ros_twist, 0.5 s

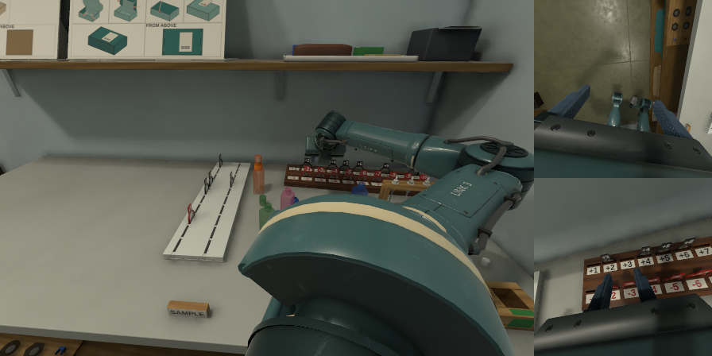R 175 -787 94, 20 -69 -70, -96 -29 1, 37. L 520 169 247, 0 0 -100, 0 -100 0, 110. Base. Head -67 29. Camera 65 -83 405, 34 -80 -49, -92 -39 0

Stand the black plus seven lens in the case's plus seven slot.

right_twist: {linear: {x: 0.127, y: 0.017, z: 0.066}, angular: {x: -0.15, y: 0.13, z: 0.64}}
right_gripper: {position: 0.037}
left_twist: {linear: {x: 0.000, y: 0.000, z: 0.000}, angular: {x: 0.00, y: 0.00, z: 0.00}}
left_gripper: {position: 0.110}
cmd_vel: {linear: {x: 0.000, y: 0.000}, angular: {z: 0.000}}
head: {pan: 0.00, tilt: 0.00}
